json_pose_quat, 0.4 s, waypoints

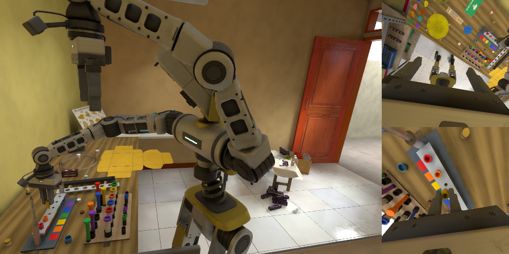R 554 -387 110, 0 1 -100, 79 -62 -1, 18. L 440 78 611, 0 0 -100, 0 -100 0, 110. Base. Camera 515 575 693, -55 -79 -27, -83 55 7
{"right": {"position": [0.554, -0.387, 0.110], "rotation": [0.003, -0.899, -0.438, 0.000], "gripper": 0.018}, "left": {"position": [0.440, 0.078, 0.611], "rotation": [0.000, 1.000, 0.001, 0.001], "gripper": 0.110}, "base": [0.000, 0.000, 0.000]}

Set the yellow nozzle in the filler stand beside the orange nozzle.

{"right": {"position": [0.554, -0.388, 0.094], "rotation": [0.001, -0.899, -0.437, -0.002], "gripper": 0.013}, "left": {"position": [0.440, 0.077, 0.611]}}
